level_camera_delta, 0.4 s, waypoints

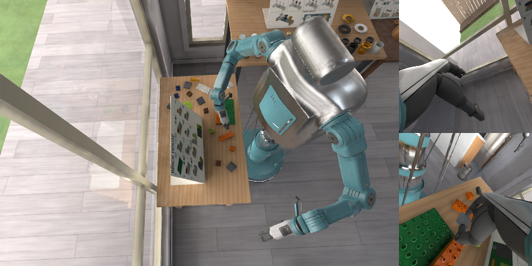R 127 1279 575, 3 100 1, 29 0 -96, 16, tips 17 25 107, 17 67 108, 7 44 63. L 293 1050 -31, 0 100 0, 89 0 45, 96, tips 15 12 123, 21 -106 124, 4 -106 125. Base. Camera 1332, -2 93 37, 100 2 0

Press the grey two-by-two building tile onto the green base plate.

R555518563501518496485t500507497i501492497m500500500 L500500500500500500500 B500500500
